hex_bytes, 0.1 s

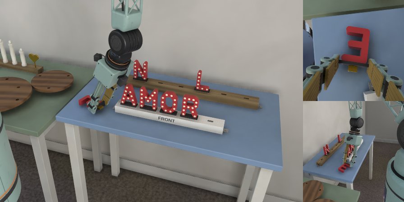R -193 699 1052, -35 91 25, 57 0 82, 66. Camera 1495, 1 54 84, 100 -3 0

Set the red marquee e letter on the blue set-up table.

7EB7F680F8117FC7F0AD2
